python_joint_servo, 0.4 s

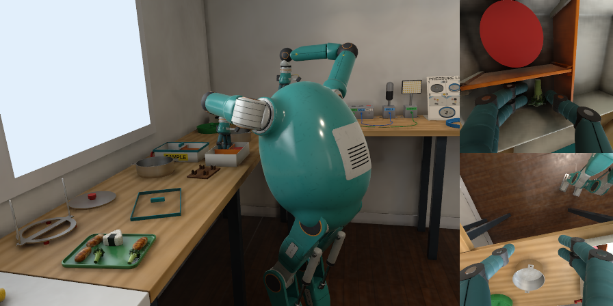R joints 21 127 8 107 -54 83 95, 398 -388 244, 8 3 -100, -34 94 0, 70, tips 0 -44 146, 12 43 147, -12 43 147. L joints 116 11 -93 49 -76 93 170, 526 -46 28, -9 24 -97, -34 90 26, 27, tips 0 23 146, 12 -22 147, -12 -22 146. Torso joints 436. Base. Camera -839 1177 507, 71 -66 -26, -69 -72 -7
right.servo_j([0.371, 2.210, 0.148, 1.867, -0.938, 1.455, 1.656])
right.gripper.move(0.070)
right.move_thumb(0.000, -0.044, 0.146)
right.move_index(0.012, 0.043, 0.147)
right.move_middle(-0.012, 0.043, 0.147)
left.servo_j([2.016, 0.195, -1.629, 0.847, -1.330, 1.616, 2.973])
left.gripper.move(0.027)
left.move_thumb(0.000, 0.023, 0.146)
left.move_index(0.012, -0.022, 0.147)
left.move_middle(-0.012, -0.022, 0.146)
torso.move(0.436)
base.move(0.000, 0.000, 0.000)

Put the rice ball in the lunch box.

right.servo_j([0.372, 2.209, 0.148, 1.867, -0.938, 1.455, 1.656])
left.servo_j([2.075, 0.223, -1.602, 0.865, -1.302, 1.671, 2.973])
left.move_middle(-0.012, -0.021, 0.146)
